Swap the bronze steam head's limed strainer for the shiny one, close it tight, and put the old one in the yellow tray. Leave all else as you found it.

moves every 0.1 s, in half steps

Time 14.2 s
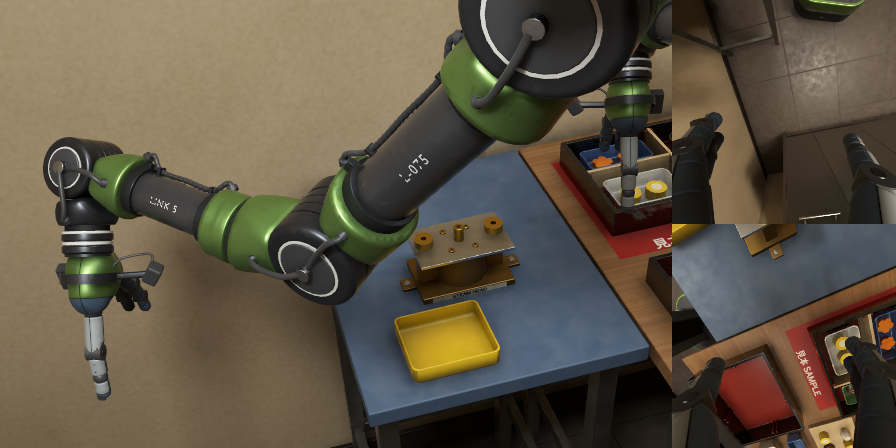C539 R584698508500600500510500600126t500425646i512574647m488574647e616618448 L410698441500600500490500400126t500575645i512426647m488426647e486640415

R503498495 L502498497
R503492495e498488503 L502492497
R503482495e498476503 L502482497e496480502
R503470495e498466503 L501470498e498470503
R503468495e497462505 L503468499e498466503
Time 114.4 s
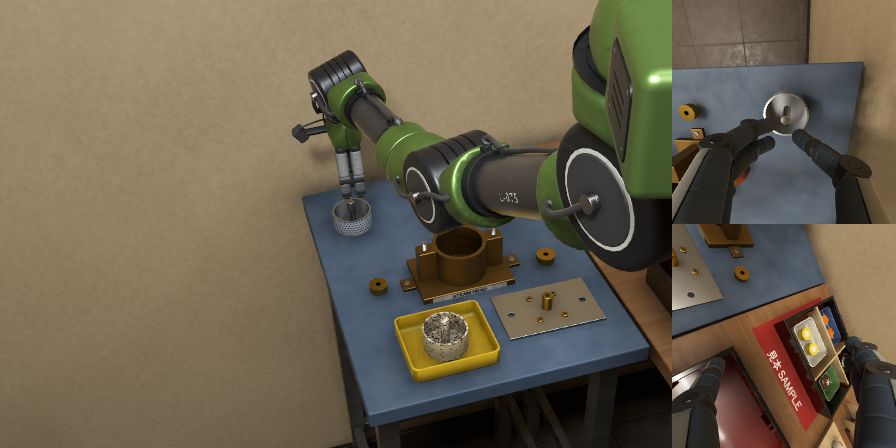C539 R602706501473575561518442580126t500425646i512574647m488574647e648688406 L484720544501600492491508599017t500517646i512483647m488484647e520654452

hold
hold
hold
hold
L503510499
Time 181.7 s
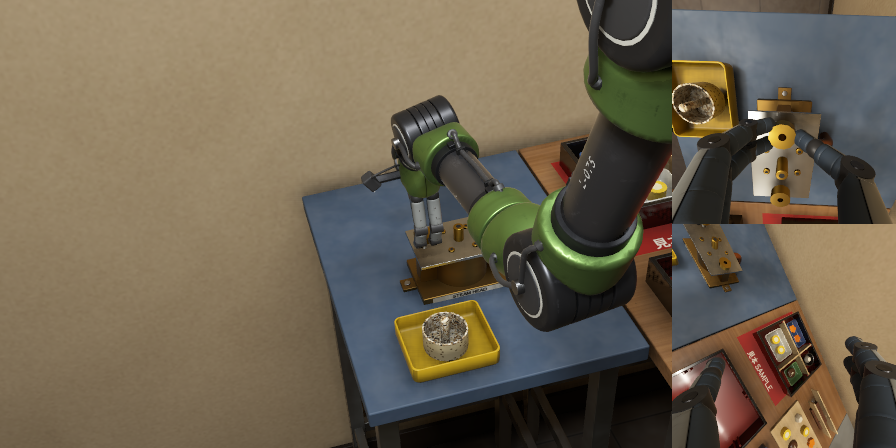C539 R602664501473575561518442580126t500425646i512574647m488574647e648646406 L511716505500600498485502599019t500518645i512482646m488482646e543650407

L501508498
hold
hold
hold
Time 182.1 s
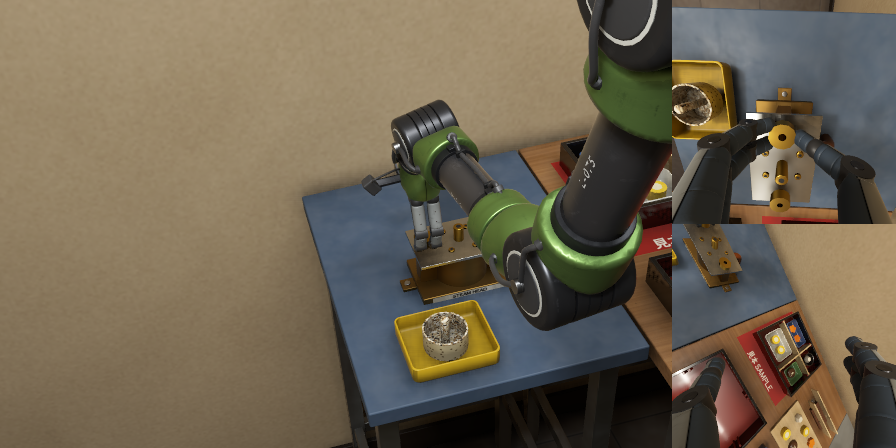C539 R602664501473575561518442580126t500425646i512574647m488574647e648646406 L511717505500600498485502599019t500518645i512482646m488482646e542650407

L502498497500540500500
L505496496500580500500
L505498496500616500500
L505498496501630498500
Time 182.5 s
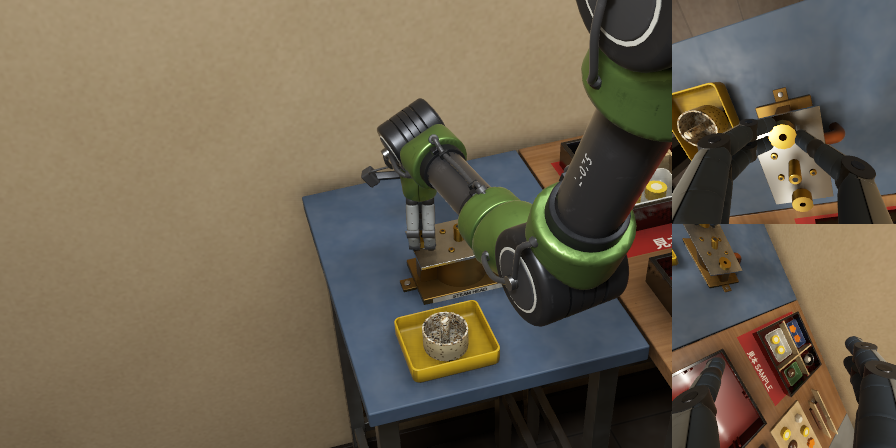C539 R602664501473575561518442580126t500425646i512574647m488574647e648646406 L511717504499600497522503598019t500519645i512483646m488483646e540649409

L504498498501638498500
L504496498501640498500
L502496497501640498500
L502496497501638498500
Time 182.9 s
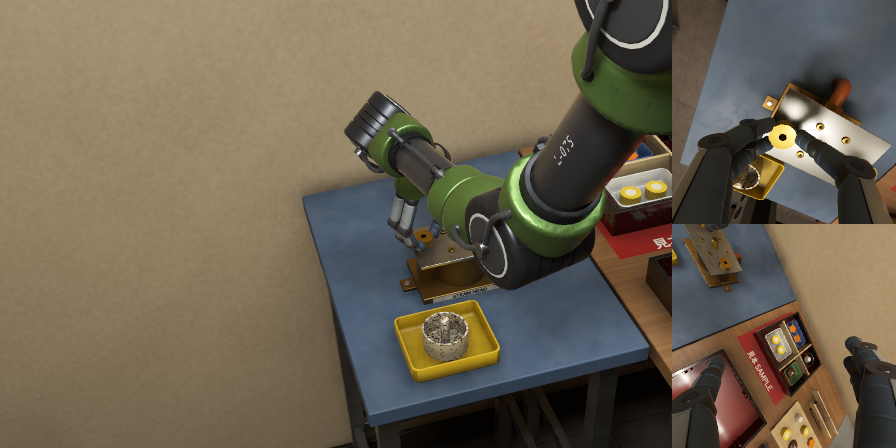C539 R602664501473575561518442580126t500425646i512574647m488574647e648646406 L511717504497600499587503549019t500519645i512483646m488483646e534644419

L502496497499638497500
L502496497498640499500
L501496498498640499500
L501496498500640500500
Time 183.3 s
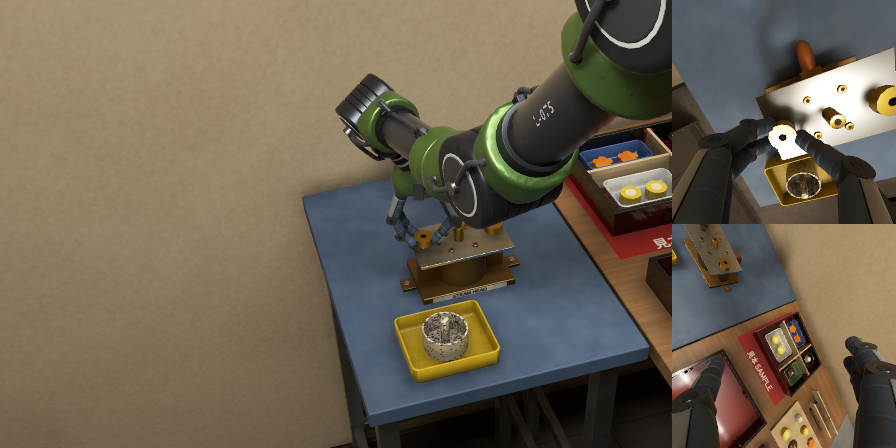C539 R602664501473575561518442580126t500425646i512574647m488574647e648646406 L511717504497600501594503467019t500519645i512483646m488483646e529634433

L501496498500638500500
L501496498499640502500
L501496498499640502500
L503496499499640502500
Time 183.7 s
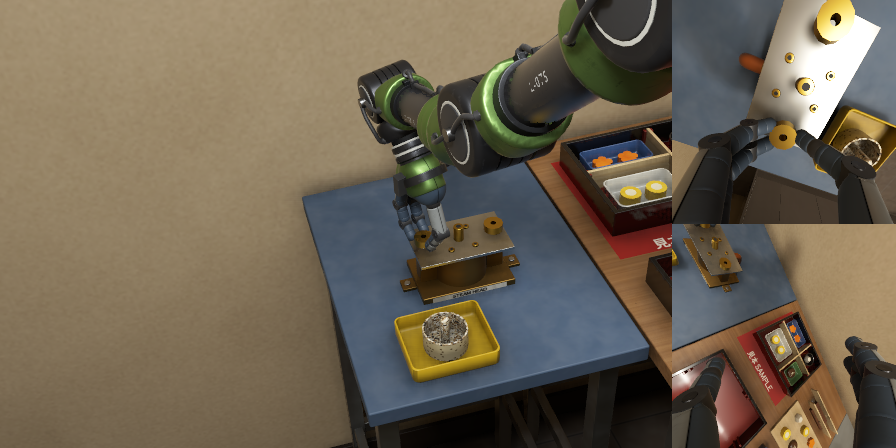C539 R602664501473575561518442580126t500425646i512574647m488574647e648646406 L511717504500600503538503408019t500519645i512483646m488483646e531627443

L503496499499640502500
L503496499501640503500
L503496499501640503500
L503496499501640503500
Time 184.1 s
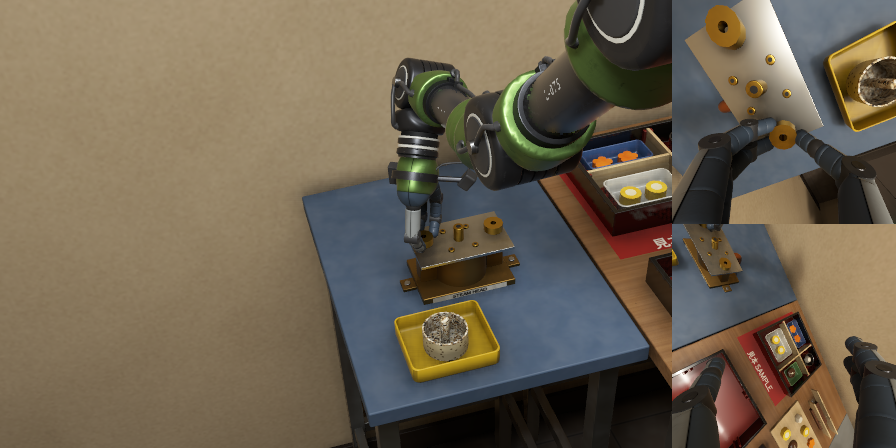C539 R602664501473575561518442580126t500425646i512574647m488574647e648646406 L511717504503600503457504410019t500519645i512483646m488483646e537632438

L503496499500640504500
L503496499502640504500
L503496499502640504500
L503496499503640502500
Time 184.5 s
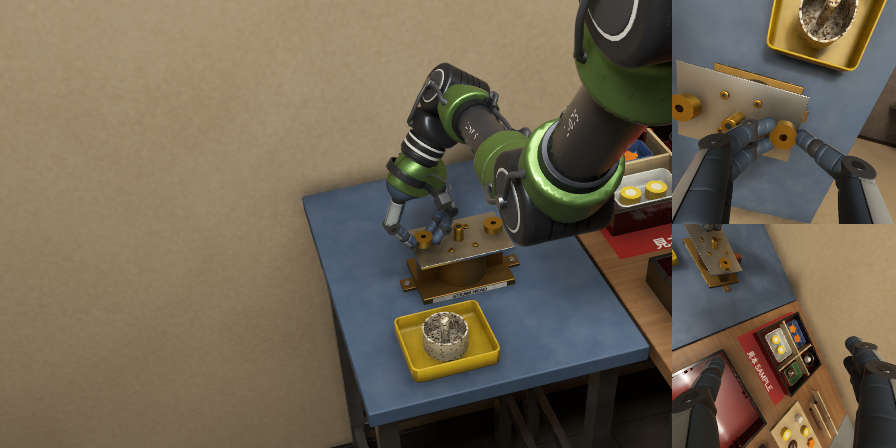C539 R602664501473575561518442580126t500425646i512574647m488574647e648646406 L511717504504600500404504472019t500519645i512483646m488483646e543642426

L503496499502640504500
L504496500503640502500
L505496499503636502500
L505496499504630500500
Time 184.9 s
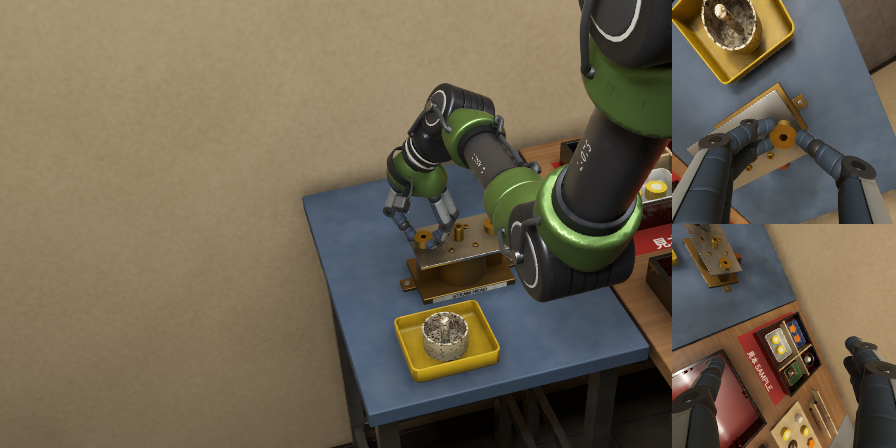C539 R602664501473575561518442580126t500425646i512574647m488574647e648646406 L511717504503600497416504553019t500520645i512483646m488483646e544648413

L503496499503608502500t500492498i500506498m500505498
L503496499504572500500t500499500i500501500m500501500
L503496499504538500500t500501500i500498500m500498500
Lt500502500i500498500m500497500
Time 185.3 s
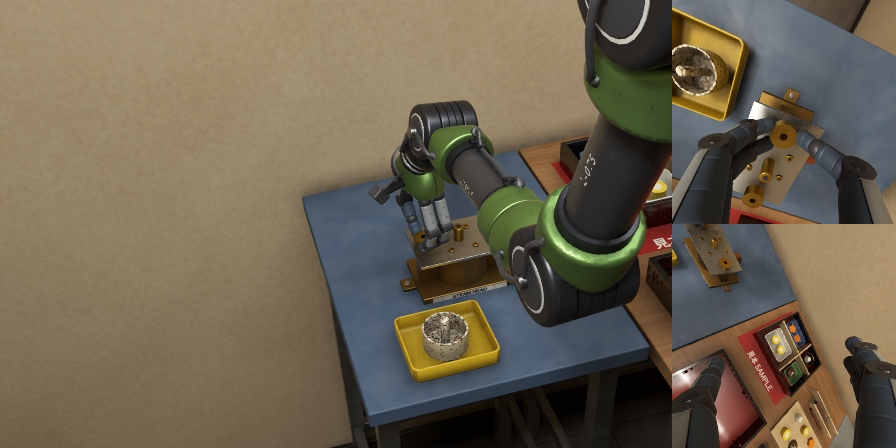C539 R602664501473575561518442580126t500425646i512574647m488574647e648646406 L511717504501600498452503588022t500521645i512482647m488482646e544650408

Lt500503500i500497500m500496500
Lt500505500i500493500m500494500
Lt500505500i500493500
Lt500502500i500495500m500496500
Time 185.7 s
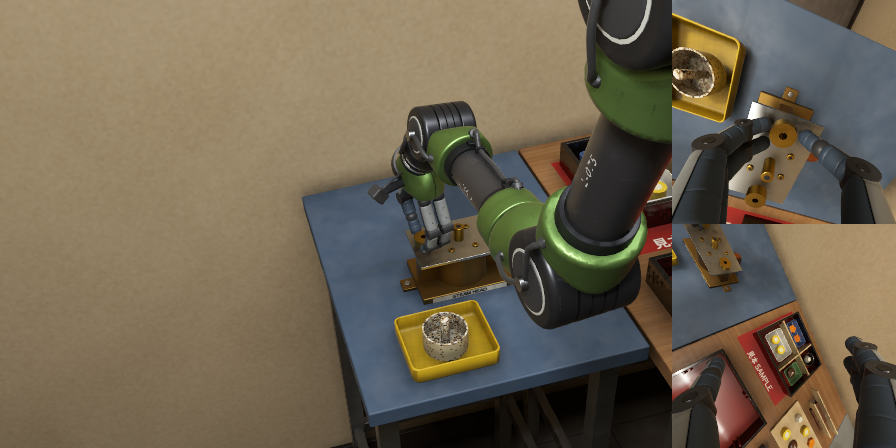C539 R602664501473575561518442580126t500425646i512574647m488574647e648646406 L511717505501600498454502589032t500526645i512476647m488477646e544650407

Lt500501500i500498500
hold
L502498497500482500500
L502498497500444500500
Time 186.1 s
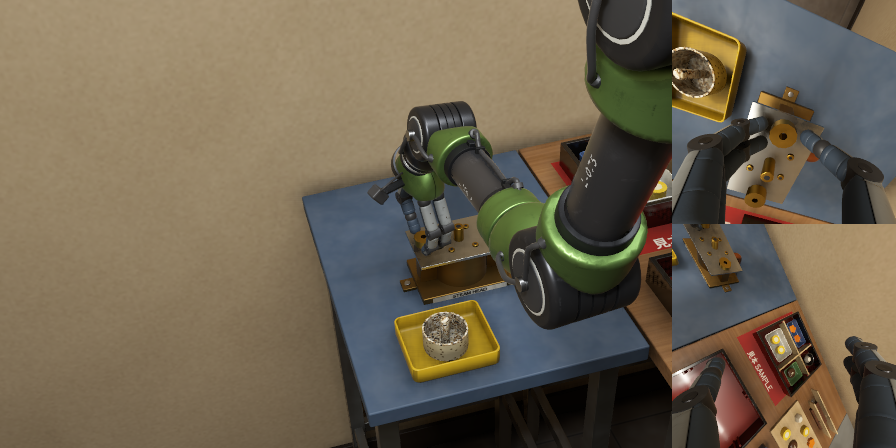C539 R602664501473575561518442580126t500425646i512574647m488574647e648646406 L511717504501600498452502588035t500526645i512474647m488475646e544650407

L502498497498406499500
L501496498499380502500
L500496500499366502500
L500496500501360503500
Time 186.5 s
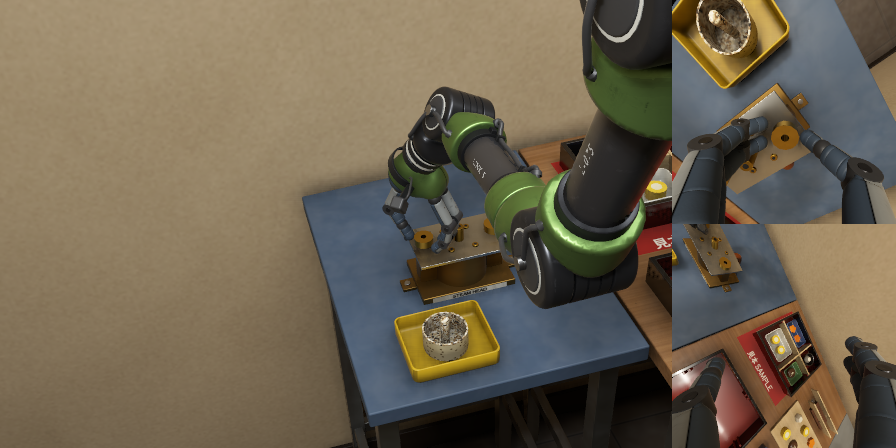C539 R602664501473575561518442580126t500425646i512574647m488574647e648646406 L511717504503600498409503541035t500527645i512474647m488475646e545648414

L500496500501360503500
L501496498499360502500
L501496498500360500500
L502496497500360500500
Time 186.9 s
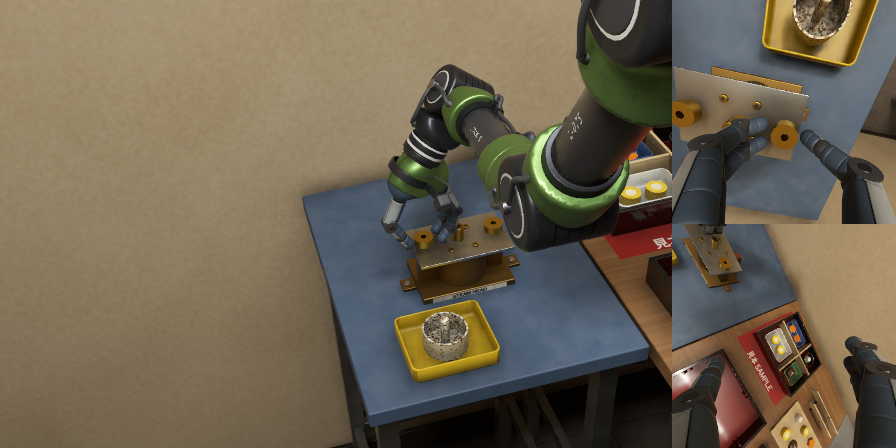C539 R602664501473575561518442580126t500425646i512574647m488574647e648646406 L511717504502600501409503458035t500527645i512474647m488475646e543641428

L502496497500360500500
L502496497498360499500
L500496496498360499500
L501496494498360499500
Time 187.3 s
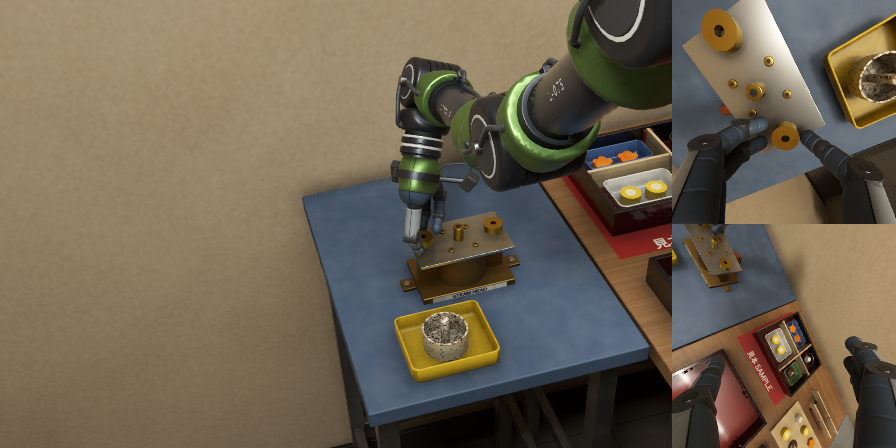C539 R602664501473575561518442580126t500425646i512574647m488574647e648646406 L511717504501600503472503404035t500527645i512474647m488475646e536630441

L501496494498360499500
L502496497500360500500
L502496497500360500500
L502496497501360498500
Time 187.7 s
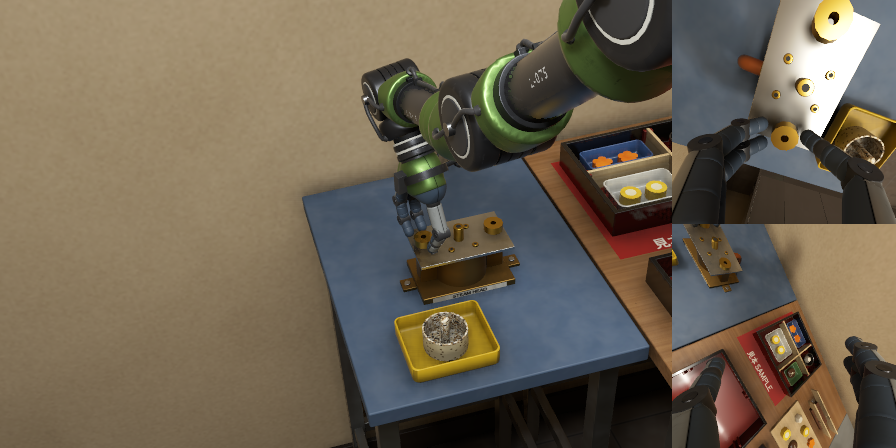C539 R602664501473575561518442580126t500425646i512574647m488574647e648646406 L511717504498600502554503416035t500527645i512474647m488475646e530627442

L503496495501360498500
L504496498501360498500
L504496498501360498500
L502496497501360498500
